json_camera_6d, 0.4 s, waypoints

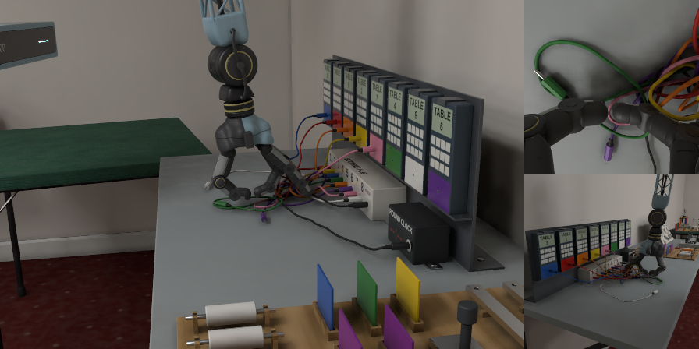R -18 46 1283, 15 95 29, 97 -20 15, 4, tips 0 -16 156, 30 111 167, 0 11 158, -30 107 170. Base. Camera 411, -3 -96 -27
{"arm": {"position": [-0.018, 0.046, 1.283], "rotation": [-0.203, -0.260, 0.944, 0.968, -0.198, 0.154], "gripper": 0.004, "thumb": [0.000, -0.016, 0.156], "index": [0.030, 0.111, 0.167], "middle": [0.000, 0.011, 0.158], "ring": [-0.030, 0.107, 0.170]}, "base": [0.000, 0.000, 0.000]}

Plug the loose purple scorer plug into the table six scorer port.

{"arm": {"position": [-0.033, 0.027, 1.351], "rotation": [-0.211, -0.259, 0.942, 0.966, -0.200, 0.162], "gripper": 0.000, "thumb": [0.000, -0.012, 0.158], "index": [0.030, 0.124, 0.157], "middle": [0.000, 0.008, 0.159], "ring": [-0.030, 0.124, 0.157]}, "base": [0.000, 0.000, 0.000]}
